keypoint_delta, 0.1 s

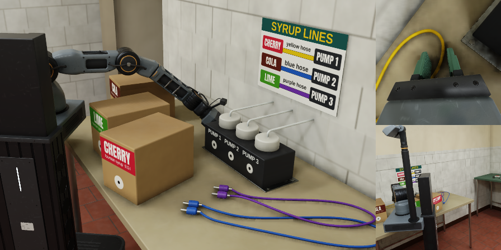R 159 729 1673, 73 67 -15, -21 0 -98, 35. Base. Camera 751, 0 39 92, 100 0 0

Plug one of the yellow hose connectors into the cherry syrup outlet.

R500501500493500468507500533 B500500500
